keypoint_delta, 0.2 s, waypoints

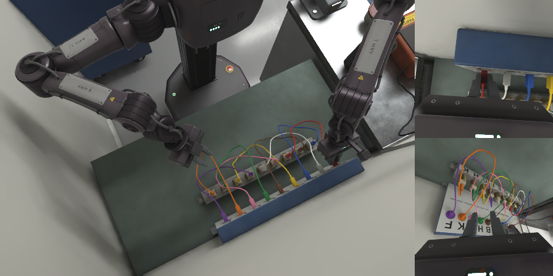R -7 885 132, 56 79 -25, 40 0 91, 26. L 407 960 139, 19 91 -38, -90 0 -44, 12. Base. Camera 1143, 0 98 22, 100 0 0

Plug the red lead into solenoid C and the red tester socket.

R498501501501498498502498498 L499501500487500494512500507 B500500500
